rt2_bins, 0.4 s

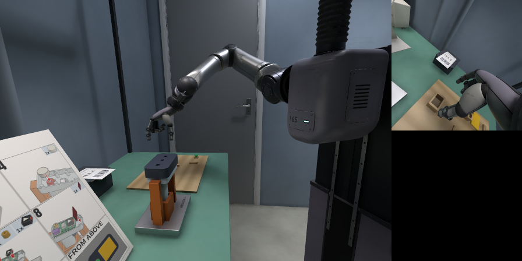R 478 -241 173, 9 22 -97, 92 -39 -1, 45, tips 13 0 104, 13 79 105, 5 37 62, -8 34 55. Base. Camera 499 407 329, -22 -95 -21, -97 23 -4

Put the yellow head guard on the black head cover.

0 124 56 118 111 136 120 107 128 128 128 128 128 128 128 128 128 128 128 128 128 128 128
